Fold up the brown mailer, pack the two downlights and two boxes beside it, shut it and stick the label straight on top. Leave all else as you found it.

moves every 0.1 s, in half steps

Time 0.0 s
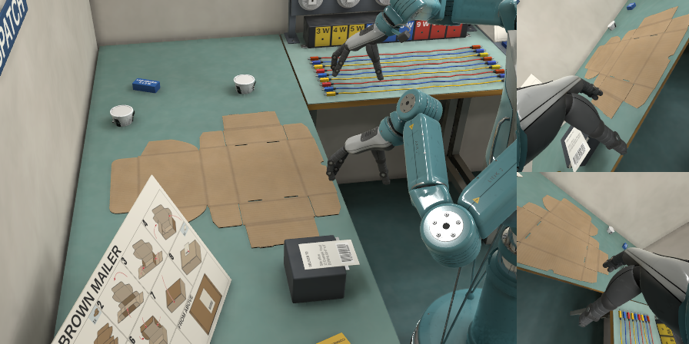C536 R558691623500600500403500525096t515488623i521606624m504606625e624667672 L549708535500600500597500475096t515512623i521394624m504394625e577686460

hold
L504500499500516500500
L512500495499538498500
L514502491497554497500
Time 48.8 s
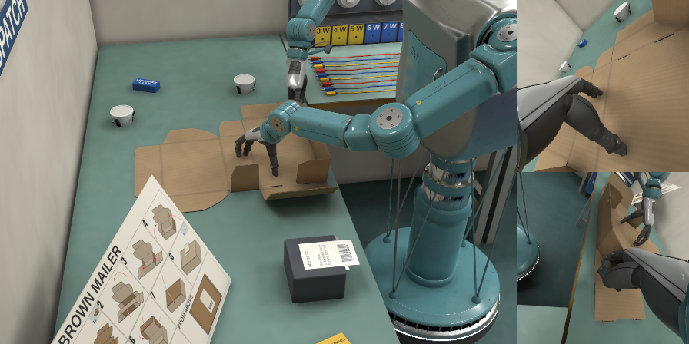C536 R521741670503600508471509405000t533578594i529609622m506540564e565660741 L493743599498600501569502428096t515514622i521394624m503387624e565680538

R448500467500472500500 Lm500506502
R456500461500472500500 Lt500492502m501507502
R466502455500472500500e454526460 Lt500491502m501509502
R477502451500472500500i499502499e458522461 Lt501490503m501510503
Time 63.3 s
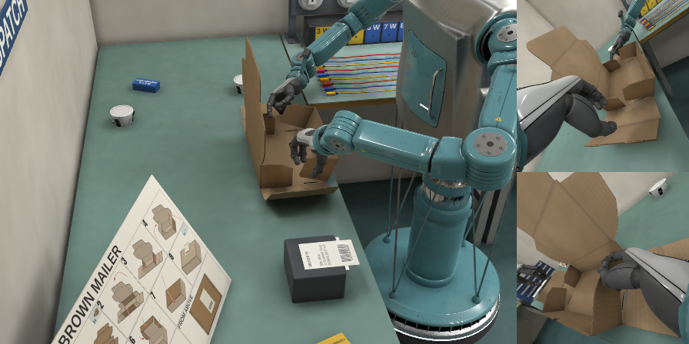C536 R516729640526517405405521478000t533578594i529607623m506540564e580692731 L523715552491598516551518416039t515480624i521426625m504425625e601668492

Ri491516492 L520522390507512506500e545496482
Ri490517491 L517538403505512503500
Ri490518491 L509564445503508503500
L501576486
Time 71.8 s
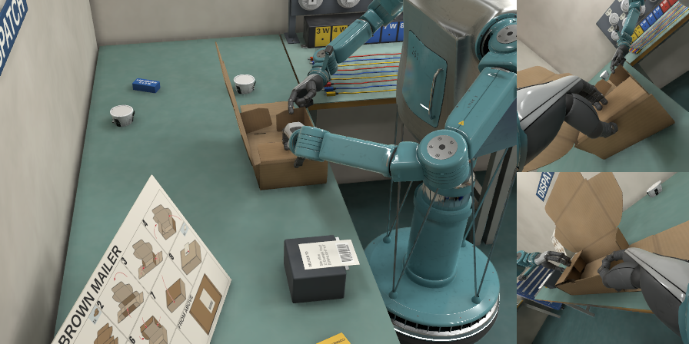C536 R532728643525517405404520479000t533578594i528610621m506540564e596691735 L515724580489592539523540411042t515481624i521422627m504427624e584678508

L504530493535500506500i500496500
L504522491537500509500i500503499m499489505
L502512490539500509500i500505499m500494503e526546521
L503502488539500509500m500500501e517536523
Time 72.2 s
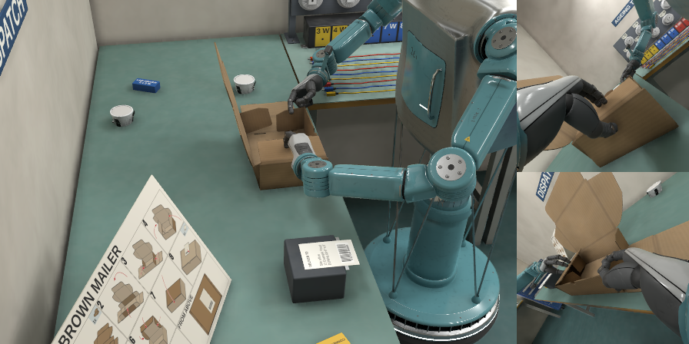C536 R532728643525517405404520479000t533578594i529609622m506540564e596691735 L516726579483575564519566427048t515482624i521422626m504415629e591690511

Ri491502499 L500500490525500506500i500504499m500506498
L499500498510500502500i501504499m500508497
Lm500507497
Ri491502499 Lm500505498
hold
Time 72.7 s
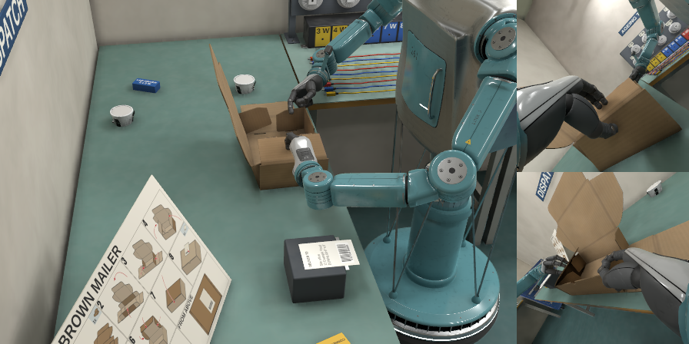C536 R532728643525517405404520479000t533578594i529609621m506540564e596690735 L516725578482569570518572433043t515483624i522426625m504423625e592693513

Ri491503499 L499504506t501498500m500503499
L498504510498500500500
L497506512488500497500t501497500
L497508512477500492500i499499500
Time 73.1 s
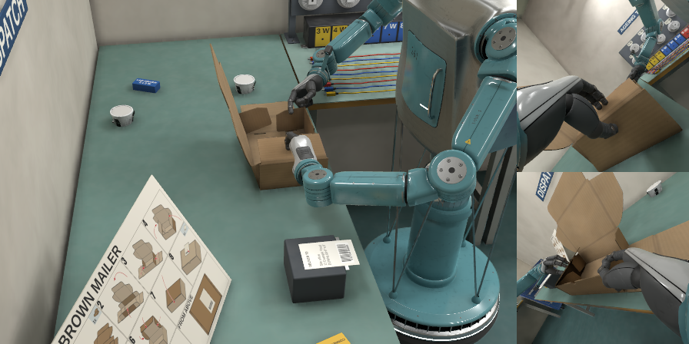C536 R532728643525518405404520479000t533578594i529610621m506540564e596690735 L516725579482572567518570430042t515483625i522426625m504425624e592692512

L497512514471500491500t501496500
L496518516467500490500m501501501
L496524516464500489500i500499501m501499502
L496528518460500486500t501496499m500499503
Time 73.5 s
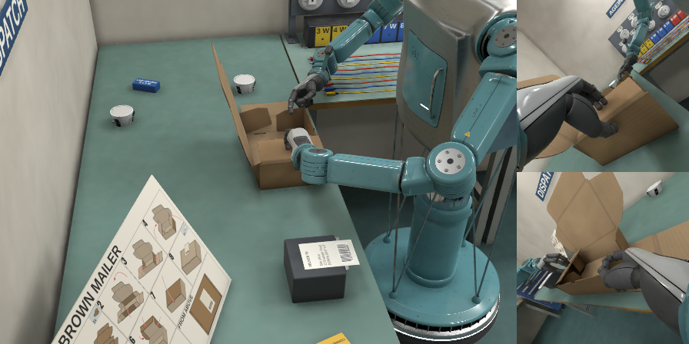C536 R532728643525518405404520479000t533578594i529611621m506540564e596690735 L516724580486585551521553418040t515482625i521425625m505428623e589685509

L495536519458500486500m500497503e457454500
Ri491500500 L497544520458500486500m499496504
L499548514467500490500m499493505
Lt500498500i499495503m499491505
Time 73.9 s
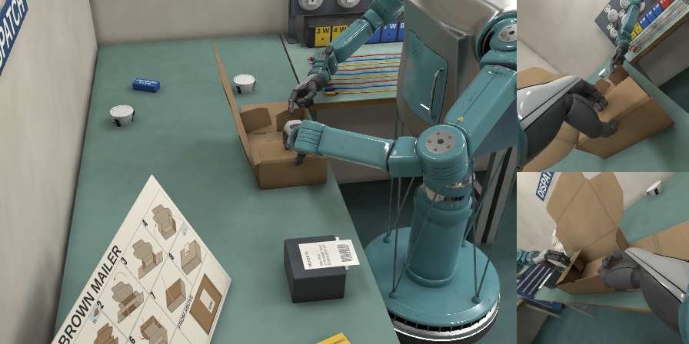C536 R532728643525518405404520479000t533578594i529611621m506540564e596690735 L515723581491594531524533409036t516481624i521429624m505431623e582675507

Lm499489505
Li499493503m499487505
R494504501500500500500i491499500 L493504502500500500500i499492502m499487504
Li499491502m499487504
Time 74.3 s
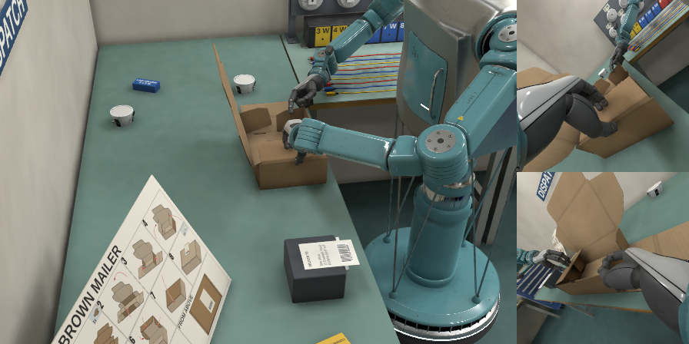C536 R532728643524518405404518479000t533578594i527610621m506540564e596691735 L515723581491594532523533409039t516480624i521426626m504426626e583675507

Ri493499500 Lt499500500i500495500m499490502
Ri494501499 Lt499500500i501502499m500495501
Ri495502499 Li501504499m500497500
L498508501t499499500m500499500
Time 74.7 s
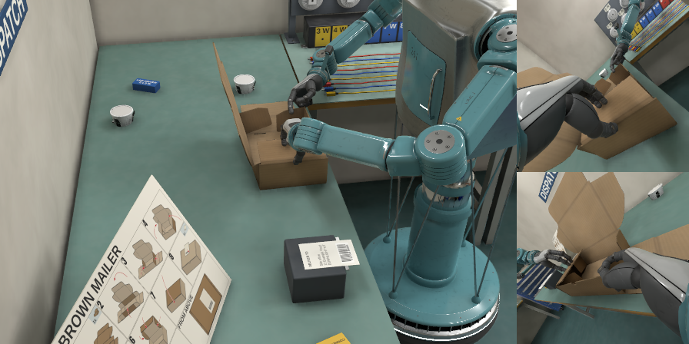C536 R531728643524518405404518479000t533578594i525608622m506540564e596691735 L515722581490594532524533409045t516482624i521423626m504419627e582675507

R501506502 L500510500499500498500t499502500i500499499m500497499
R503502503i496503499 L500512500497500495500m500498499
R501500502 L500516498501502496500t499503500m500499499
Ri499502499 L501520496508502500500t499502500m501501499
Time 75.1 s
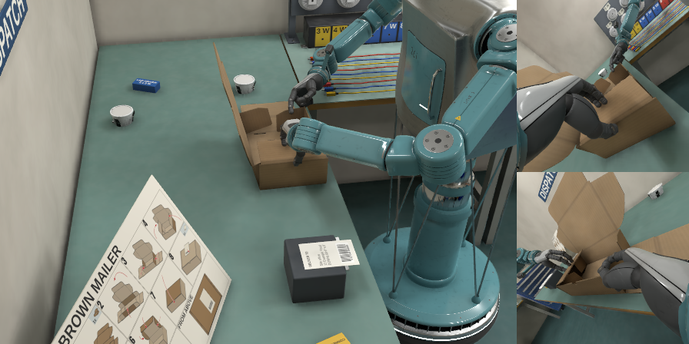C536 R532727643525518405404518479000t533578594i524611621m506540564e596690735 L515723581492594532524533409049t515484624i521423625m504417626e582675507

Ri500501499 L503522497516500504500t500501500m501502500
R500504502i501500499 L503526497516500504500i500499501m501504500
Ri499501500 L502528499514500503500m500504500
Ri499500500 L502530500508500502500m500505500
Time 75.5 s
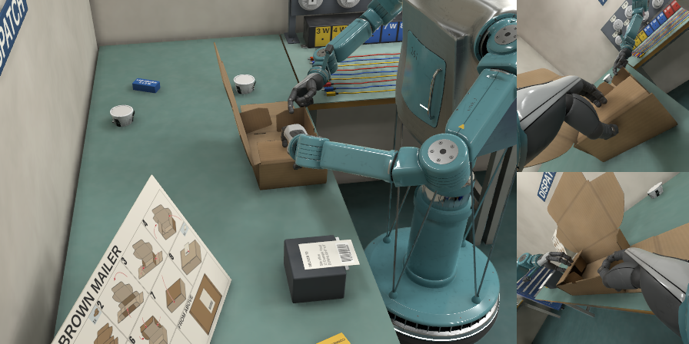C536 R532727643525518405404519479000t533578594i525611621m506540564e596690735 L515725580489589544522545414050t515485624i521421625m504418626e586681508

Ri500501500 L501530502502500500500m500506499
Ri501500500 L501528502499500498500t501494500i500504500m500503499
Lt501487498i500509499m500505499
Ri501499500 Lt501487498
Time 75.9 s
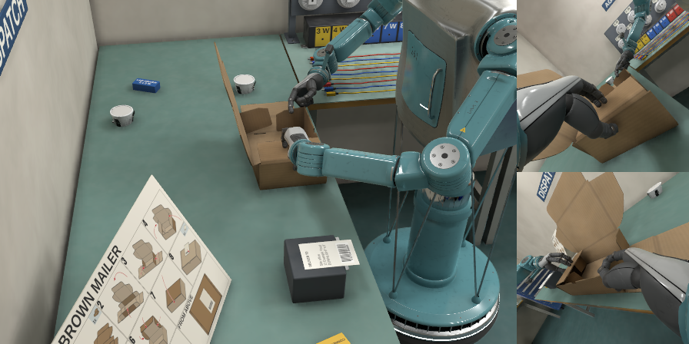C536 R532727643525518405404519479000t533578594i527611621m506540564e596690735 L515725580488587547522549416048t515482624i521421625m504418625e587683509

Ri501499500 Lt501494499i500506499m500503499
R500500500i501499500 Lt500496500i500505500
R504498501i501500500 L501518504m500503500
R508494502 L501514506
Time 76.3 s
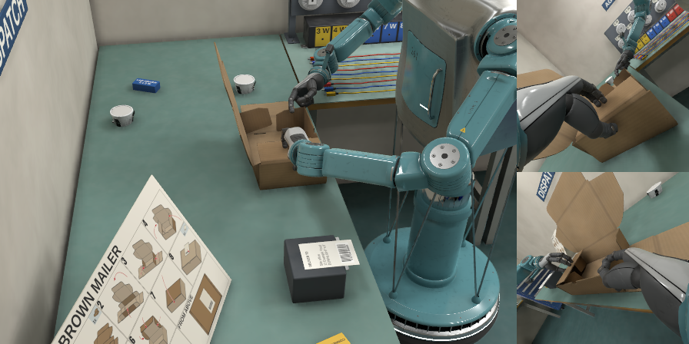C536 R532727643525518405404520479000t533578594i528610621m506540564e596689736 L515725580488587547522548415048t515482624i521420625m504417625e587683509

R506496501 L501514506m500504500
hold
Lt501494499
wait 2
L502514500
L503514495
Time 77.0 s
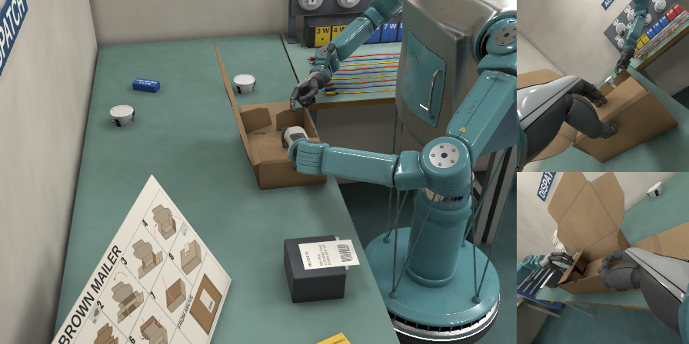C536 R533727643525518405404520479000t533578594i528610621m506540564e597689736 L515725580488588546522548415048t515483624i521421625m504418625e586683509

L504512493i500506500
L504512491
hold
L501512494
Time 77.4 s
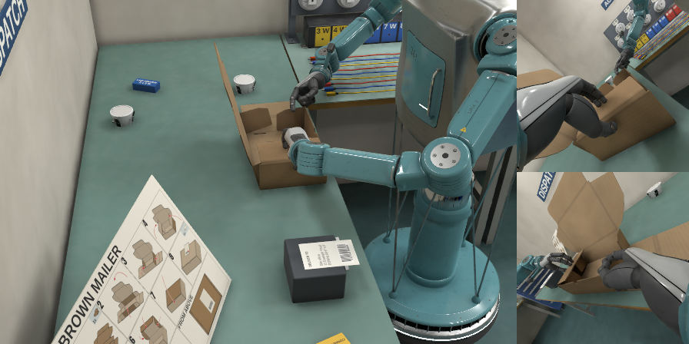C536 R533727643525518405404520479000t533578594i528610621m506540564e597689736 L515725579488588546522548415046t515480624i521420626m504417625e587683508

L501512494
hold
hold
R482486498500500498500 L500512498
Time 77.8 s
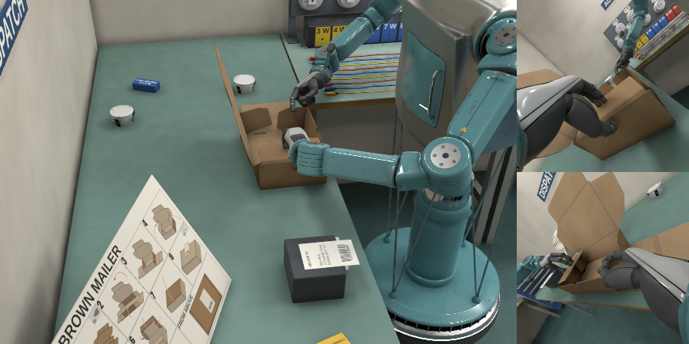C536 R533727643525518405404520479000t533578594i529610621m506540564e597689736 L515725579488588546522548415045t516479624i522420626m504417625e587683508

R452462493501500496500 L502512500
R422462490501500494500 L502512500
R400482488501502494500 Le499494498
R403506491501502496500 Lt500499500i499506499
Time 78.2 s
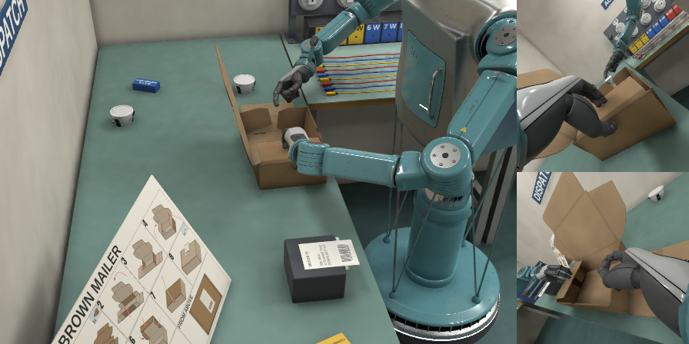C536 R518721642525517405405523479000t533578594i529610621m506540564e582686736 L515725580488588546522548415045t515479624i522420626m504418625e587682508

R424526492501502496500
R456528494 Lm500503500
R488520499 L500512498t500499500
R508514502
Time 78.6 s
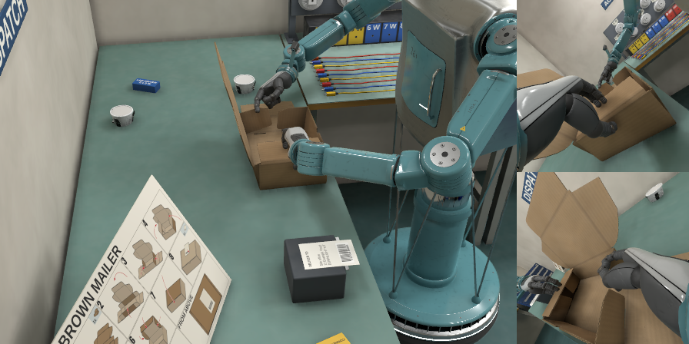C536 R508725640525517405405525480000t533578594i530609621m506540564e576691730 L515725580489588546522547415045t515479624i521421625m504418625e587682508

R514512503
R516512502
R516514502i497499501 L500508498t501500500i500504500
R512512501i496498501 Lt500501500
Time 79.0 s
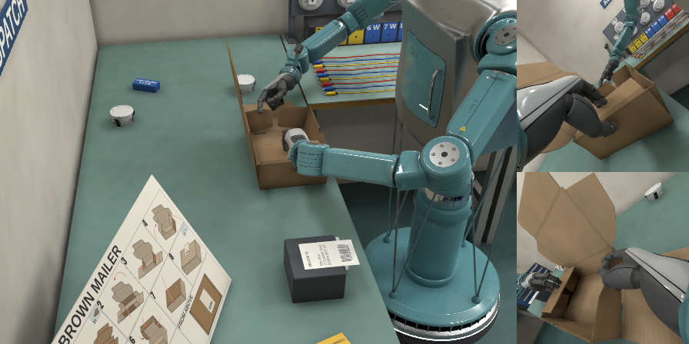C536 R511727641524517405405524480000t533578594i532610621m506540564e579692731 L515726579489588545522547414043t515479624i521423625m504420625e587682508

hold
Ri495500501 Li500501500
Ri495501500
Ri495501500 Lt500501500
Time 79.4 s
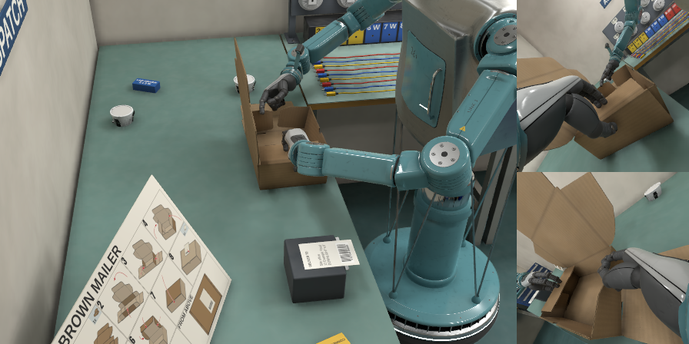C536 R511727641524517405405524480000t533578594i530609622m506540564e579692731 L515726579489589545523546414043t515480624i521424625m504420625e587682508

R502506500 L500504502498500500500t500497500i500503500m500502500
R504510501i496502499 L503510505494500499500t500495500i500504500
R506514501 L504514507488500497500i500505499m500503499
R506516501i496503499 L502518509482500496500t501495499
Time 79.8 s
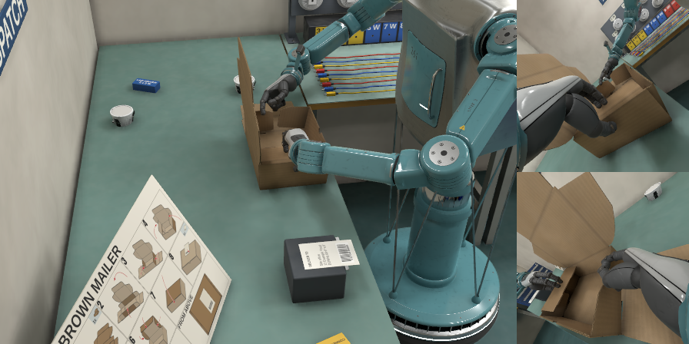C536 R511727641524517405405523480000t533578594i529608622m506540564e580693730 L516727580489590541523543413041t514478624i520425625m504421625e586681508

R506518501 L502518511477500492500
Ri495504499e495496503 L500518510475502492500
R501512502501500494500i494504499 L500512510481502493500
Ri493504498
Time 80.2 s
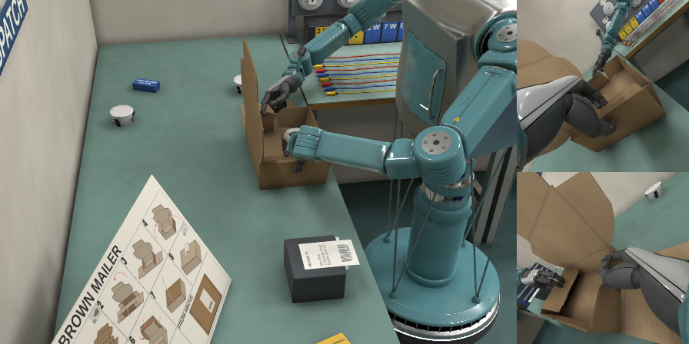C536 R512728641524517405405523480000t533578594i531609622m506540564e580693730 L516729580493596527525528407038t515478624i520427624m504423624e582676509

Ri493504498 L501510504496500499500
Ri492504498 Li501501501m500500501
hold
L501510506495502497500
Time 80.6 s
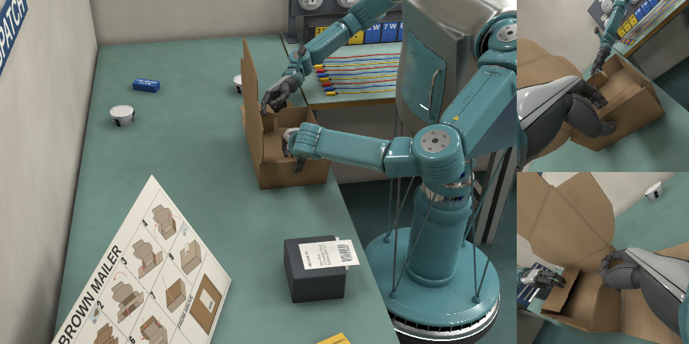C536 R512728641524517405405523480000t533578594i530609622m506540564e580693731 L516729580493596526525527407038t515478623i521427625m504423625e581676508

Ri491505498 L500514508481502493500i500501500
L500518510467502490500
L499522512462500489500t502496500e452456528
L500526508461502491500
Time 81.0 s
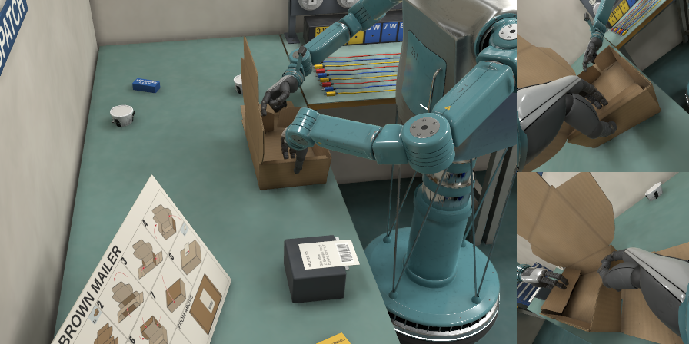C536 R512728641524517405405522480000t533578594i529609622m506540564e580693730 L516731581498600507525507404039t514479624i521428625m504423625e575669512

L500536502469510501500
Ri492505498 L500546498478514507500
L500548492483510504500
L501548488486504499500
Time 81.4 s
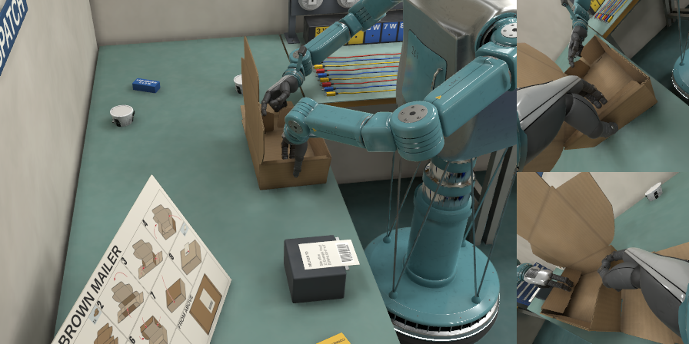C536 R513728641524517405405522480000t533578594i529610621m506540564e580693730 L515735582494599492519493402044t516481624i521423625m504421625e570667516

Ri492504498 L504548482
L505546481497500497500
L505544479
L505542479495500495500
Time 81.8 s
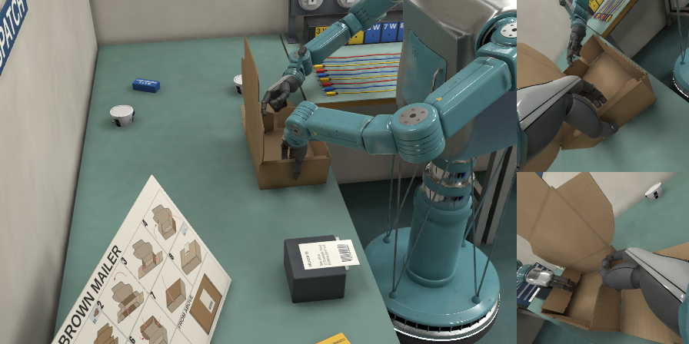C536 R513728641524517405405522480000t533578594i529610621m506540564e580693730 L515736581493600493518495402046t516481624i521421625m504419625e571668515

L506540477495500495500
L506540477495500497500
L506538477495500497500
L505538479495500495500
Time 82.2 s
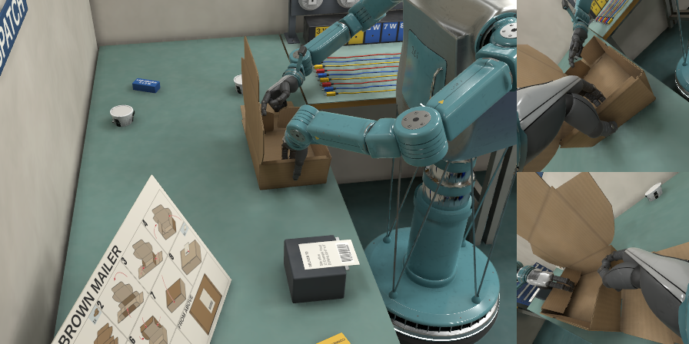C536 R513728641524517405405522480000t533578594i529610621m506540564e580693730 L515736581492600497518499402046t516479624i521419625m504417625e573670514

L505538479495500495500
L505538479
L505538479
L505540479487498495500
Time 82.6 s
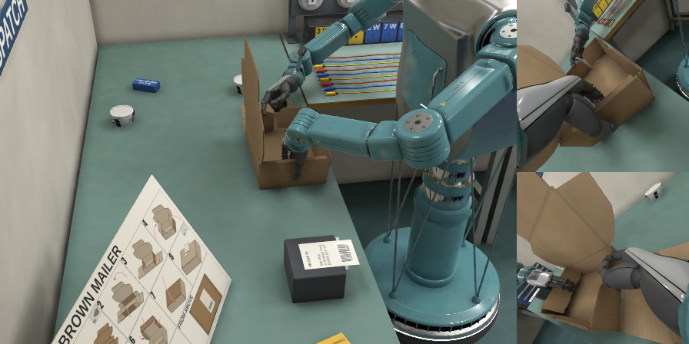C536 R513728641524517405405522480000t533578594i529610621m506540564e580693730 L515737580492600500518501402045t516478624i521418625m504417625e574670514

L505542479485498494500t499497500
Ri492504498 L505542479483500494500i500511500
L506544477
L506546477483500492500
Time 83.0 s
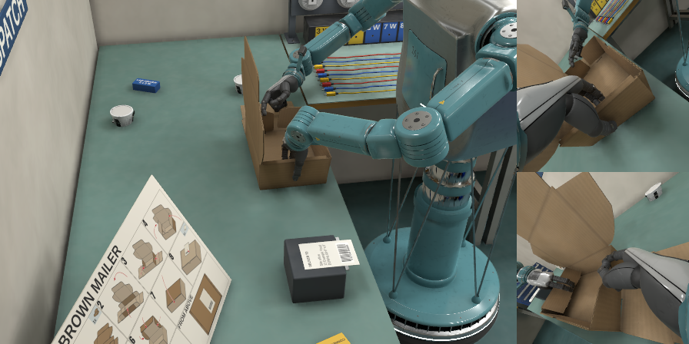C536 R513728641524517405405522480000t533578594i529610621m506540564e580693730 L515737580492600497518498402045t516478624i521418625m504416625e573670514

L506548477
L506550477483500494500t500497499
hold
hold
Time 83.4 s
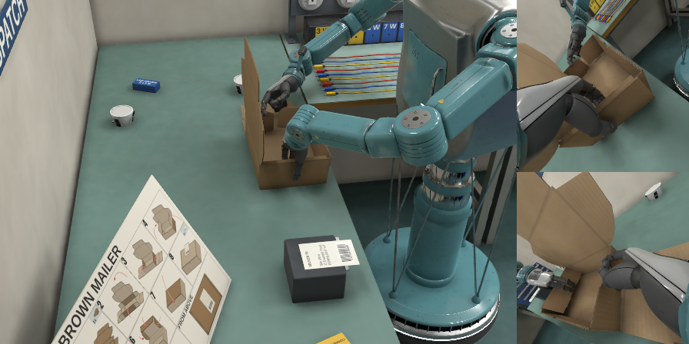C536 R513728641524517405405522480000t533578594i528610621m506540564e580693730 L515737581492600495518496402045t516478624i521419625m504416625e572669515

hold
L505548481m500507500
L503548486
L502548492
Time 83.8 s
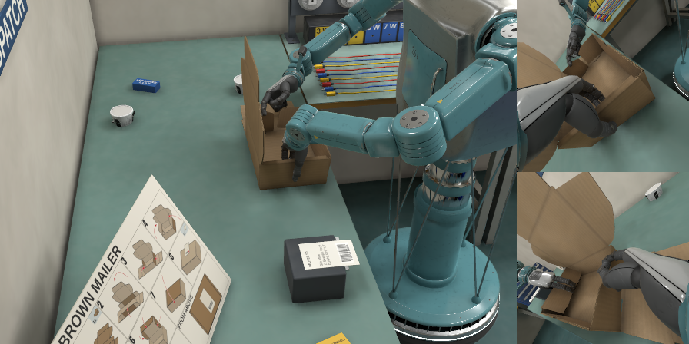C536 R513728641524517405405522480000t533578594i528610621m506540564e580693730 L515738581493600494518496402046t515480624i521419625m504419625e572670515

Ri493504499 L503544497
L502542499
L502542500
Ri493504498
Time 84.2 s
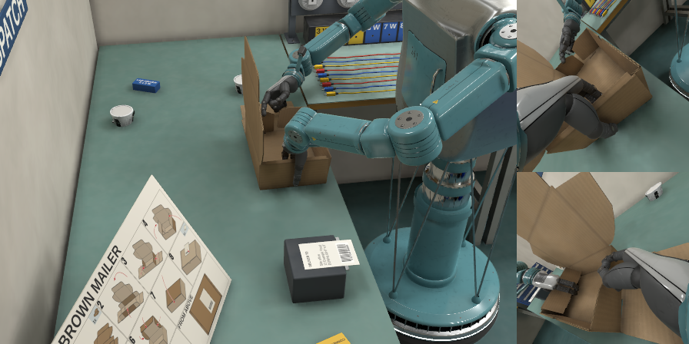C536 R512728641524517405405522480000t533578594i529610622m506540564e580693730 L515742582495599491518492402044t515482624i521424626m504422625e571671517

hold
hold
hold
Ri493504498 L498510501506500499500
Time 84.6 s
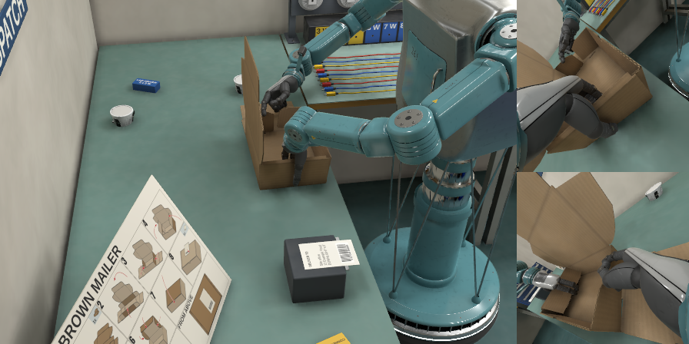C536 R512728641524517405405522480000t533578594i529610622m506540564e580693730 L515741582495599490518491402043t515482624i521424626m504423625e570670518

L498508500514500501500
L499506498519500505500
L499504498521500505500t501491499i500506499m500501500
L499500498522500503500t501490499i500507499
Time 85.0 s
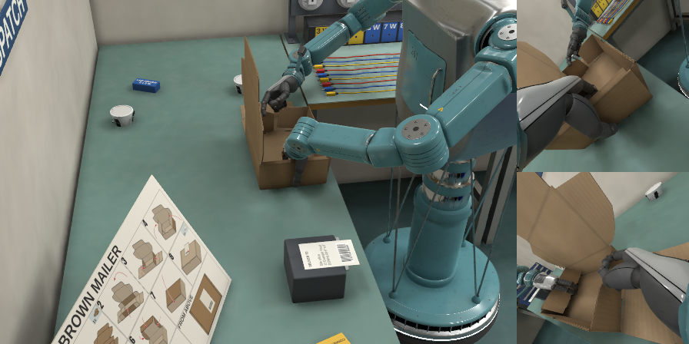C536 R512728641524517405405522480000t533578594i529609622m506540564e580693731 L515742582493600503518505402043t515482624i521423626m504424625e574674515

L499498498520500503500t501489499i500508499m500501500
L499496498514500503500t501488498i499510498m500502499
Lt501486498i499511498
hold
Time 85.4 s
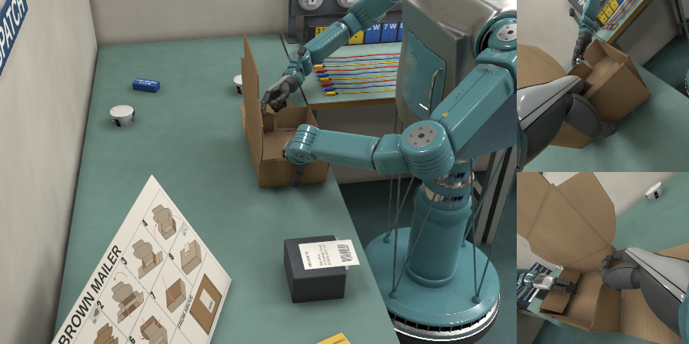C536 R512728641524517405405522480000t533578594i529609622m506540564e580693731 L515742581491599510518511402042t514481624i521424625m504424625e577677514

Lt502486498i499511498m500502500
Ri493506498 Lt502485498i499512498
Lt502484497i500513498m500503499
Ri493505497 L499498504t502483497e500496498
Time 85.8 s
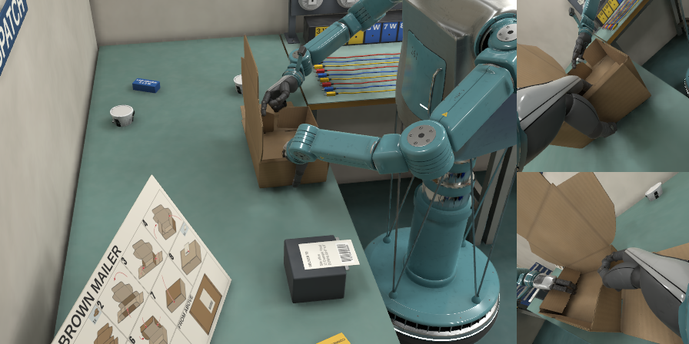C536 R512728641524517405405522480000t533578594i529610622m506540564e580693731 L515742581491599509518511402040t514480624i521424625m504425625e577677514

L501498504t503482496i499514497m500503499
Ri493506497
Ri493506497 L501498504t503480495i499514497
Ri493506498 L499498504
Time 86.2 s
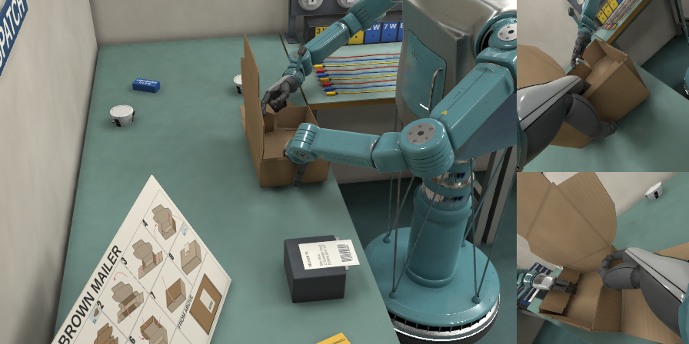C536 R512728641524517405405522480000t533578594i529609621m506540564e580693730 L516741581492599509518510402038t515479624i521425625m504426624e576675513

Lt503478495i500515497m500503499
L499500504500500500500
L499502506490500498500t502477495i499516497m500504499
L499502506484500496500t503476494i499517496
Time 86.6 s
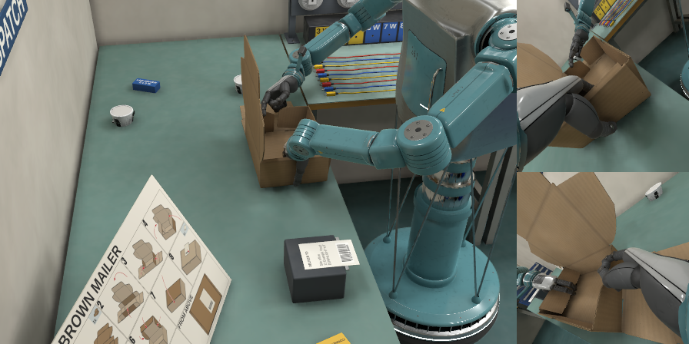C536 R512728641524518405405522480000t533578594i529610621m506540564e580693730 L516741582493600503519504402037t515479624i521426625m504428624e575674514

L499504506481502495500
L497508503477502494500t503473492i499517496
L497512503475500494500t503471491
L497512503476500496500
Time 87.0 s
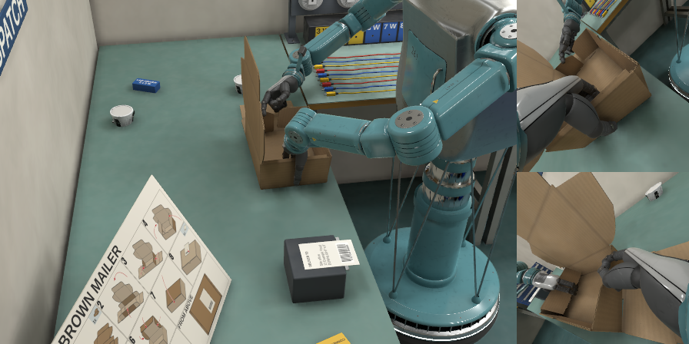C536 R512728641524518405405522480000t533578594i529610621m506540564e580693730 L516742581496599489518490402036t516479624i521427624m504428624e571670518

L498510501484500498500t502471491i500518496m500503499
L498508501t502470491i499519496m500504499
hold
Lt502469490i499520496m500505499
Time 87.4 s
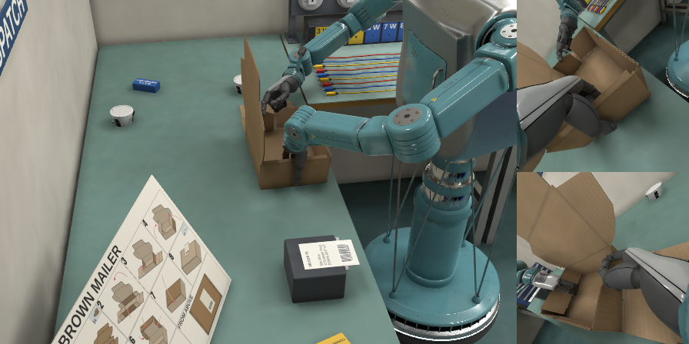C536 R512728641524518405405522480000t533578594i529610621m506540564e580693730 L516742581496599488518488402035t516477624i521427624m504428624e570670518

L500508502496500499500t502468489i500520495
Ri492504497 L500504500508500502500
L500502498519500505500t503467488i500522495
L499498498525500506500t503467487i499522494m500505498
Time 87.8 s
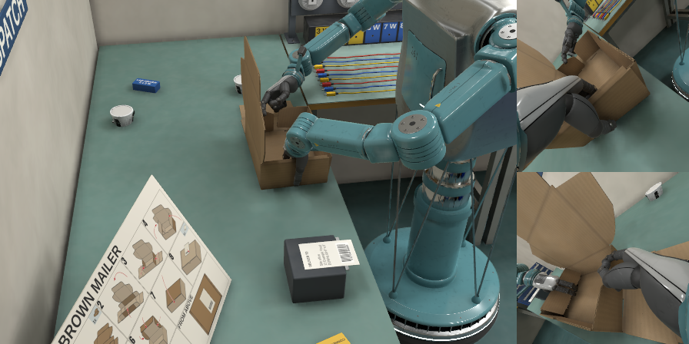C536 R512728641524517405405522480000t533578594i529609621m506540564e580693730 L516742581494600497519498402032t516475623i522427625m504428625e573672516

L499494498529500507500
Ri493506498 L499490498533500508500t503468488i499524494m501507497
L496490499531500507500e528526484
L496492501521500505500i499524493m500509496
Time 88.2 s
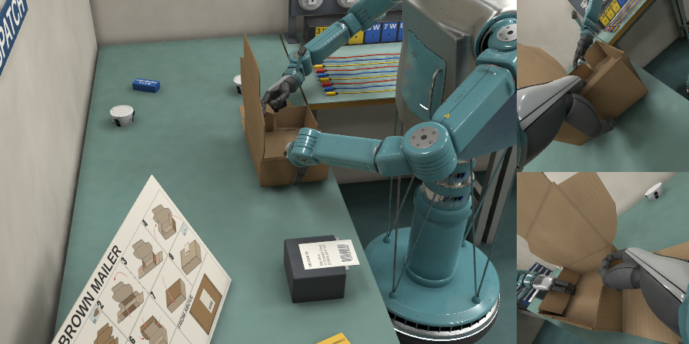C536 R512728641524518405405522480000t533578594i529610621m506540564e580693731 L516742580491599513519515403031t515473622i522426625m505427626e578677513

Ri492503499
hold
Ri493504499
L499496506504502501500
L499498506492502498500
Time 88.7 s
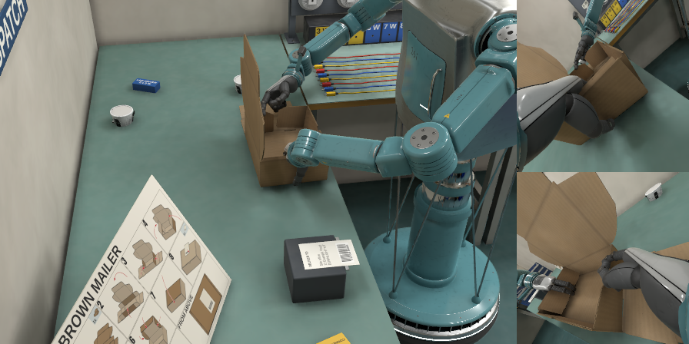C536 R512728641524518405405522480000t533578594i529610621m506540564e580693731 L516741580492599513519514403031t515473622i522426625m504427625e578676512

L498502508482502498500
Ri492504498 L499506506476502496500
L499508504472500495500t504466487
L500510502468500495500
